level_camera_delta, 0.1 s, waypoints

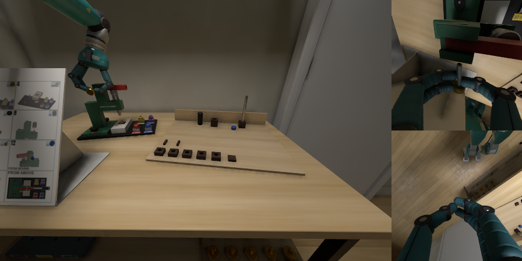R 352 -68 -76, 0 100 0, -80 -1 60, 0, tips 0 -7 145, 12 3 146, -12 3 146. L -378 84 484, -19 93 -32, 95 26 18, 6, tips 0 14 129, 12 -6 130, -12 -12 130. Base. Head 37 26. Camera 268, 0 44 90, 100 0 0

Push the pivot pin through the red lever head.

R500500500500500499501t500501500i500499499m500499500 L500500500500500500494t500492496i500507496m500508496 B501500500 E498498
